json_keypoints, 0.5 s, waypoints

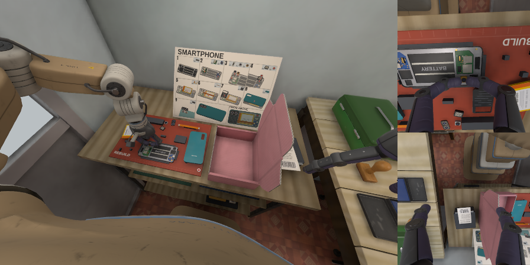R 254 -239 276, 0 0 -100, 0 100 0, 126, tips 0 -74 146, 0 74 147. L 355 300 14, 0 0 -100, -4 100 0, 6, tips 0 12 130, 0 -11 130. Base. Camera 94 19 542, 57 15 -80, 25 -97 0
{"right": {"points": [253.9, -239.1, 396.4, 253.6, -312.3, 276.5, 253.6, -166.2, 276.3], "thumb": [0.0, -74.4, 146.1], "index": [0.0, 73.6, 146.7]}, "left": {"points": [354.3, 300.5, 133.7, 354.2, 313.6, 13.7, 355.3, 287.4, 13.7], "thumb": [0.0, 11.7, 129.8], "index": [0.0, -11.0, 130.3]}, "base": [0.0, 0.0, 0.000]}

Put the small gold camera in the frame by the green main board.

{"right": {"points": [253.9, -239.2, 396.4, 253.7, -312.3, 276.4, 253.7, -166.2, 276.4]}, "left": {"points": [354.3, 300.4, 133.3, 354.0, 316.7, 13.3, 355.3, 283.9, 13.4], "thumb": [0.0, 15.9, 129.8], "index": [0.0, -14.1, 130.4]}, "base": [0.1, -0.1, 0.000]}
